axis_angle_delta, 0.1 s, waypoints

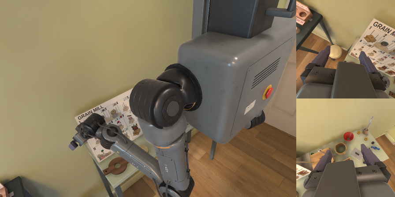R 459 -396 302, 69 -25 -68, -30 -95 5, 94. L 441 384 286, 63 22 -74, 32 -95 -1, 94. Base. Camera -228 463 908, 65 -47 -59, -63 -77 -9

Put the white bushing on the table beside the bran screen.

right position: -0.6 0.4 -0.6; rotation: 0.72 0.62 -0.30 2.1
left position: 0.0 0.0 0.0; rotation: 0.84 -0.54 -0.10 0.1
